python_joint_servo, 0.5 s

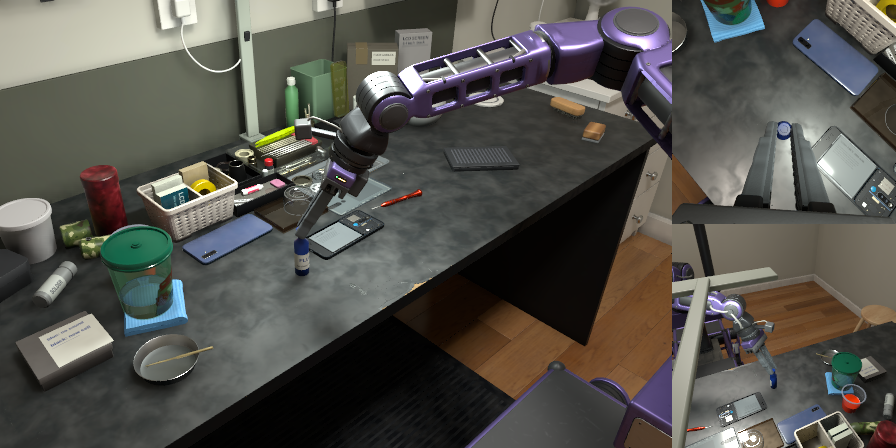R joints -148 -69 -99 99 -83 52 -153, 596 226 97, 36 33 -87, 67 -74 0, 14. Torso joints 10. Camera -25 716 614, 62 -56 -54, -67 -74 0
arm.servo_j([-2.584, -1.196, -1.722, 1.732, -1.445, 0.907, -2.666])
arm.gripper.move(0.014)
torso.move(0.010)

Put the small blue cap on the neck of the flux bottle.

arm.servo_j([-2.586, -1.200, -1.729, 1.736, -1.453, 0.901, -2.658])
arm.gripper.move(0.000)
